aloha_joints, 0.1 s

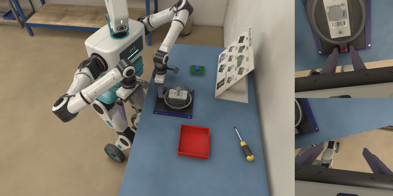R joints 109 64 -78 121 -66 110 -118, 340 -270 195, 0 0 -100, 0 -100 0, 128. L joints 125 7 -115 110 -61 63 -70, 340 -9 71, 1 0 -100, 39 -92 0, 37. Torso joints 322. Base. Camera 831 -787 1057, -41 53 -75, 82 57 -5
[2.180, 0.126, -2.003, 1.916, -1.062, 1.098, -1.214, 0.29, 1.907, 1.108, -1.353, 2.110, -1.155, 1.920, -2.051, 1.00, 0.322, 0.000, 0.000, 0.000]

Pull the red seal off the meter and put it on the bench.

[2.175, 0.113, -2.033, 1.924, -1.073, 1.062, -1.208, 0.29, 1.908, 1.108, -1.353, 2.110, -1.154, 1.921, -2.051, 1.00, 0.322, 0.000, 0.000, 0.000]
